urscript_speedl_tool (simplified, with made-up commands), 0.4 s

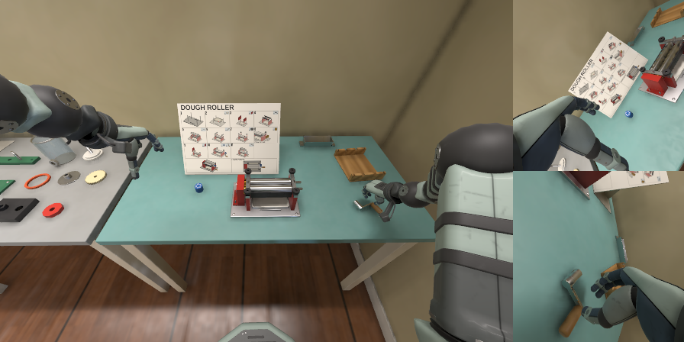R 428 570 413, 32 94 14, -41 0 91, 25, tips 13 20 104, 20 58 105, 5 58 105, -8 34 56. L -262 306 335, 0 100 0, -16 0 -99, 81, tips 12 9 104, 20 -88 105, 5 -88 106, -8 -34 55. Base. Camera 1479, 0 72 70, 100 0 0

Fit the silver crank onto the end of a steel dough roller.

right: speedl(in_tool([0.008, 0.002, 0.009, 0.00, 0.00, 0.00]), a=5)
right: rq_move(177)
right: set_thumb([0.000, 0.003, 0.000])
right: set_index([0.000, -0.003, 0.000])
right: set_middle([0.000, -0.005, 0.000])
right: set_ring([0.000, 0.000, 0.000])
left: speedl(in_tool([-0.001, -0.002, 0.001, 0.00, 0.00, 0.00]), a=5)
left: rq_move(0)
left: set_thumb([0.000, 0.000, 0.000])
left: set_index([0.000, 0.000, 0.000])
left: set_middle([0.000, 0.000, 0.000])
left: set_ring([0.000, 0.000, 0.000])
set_base([0.000, 0.000, 0.000])
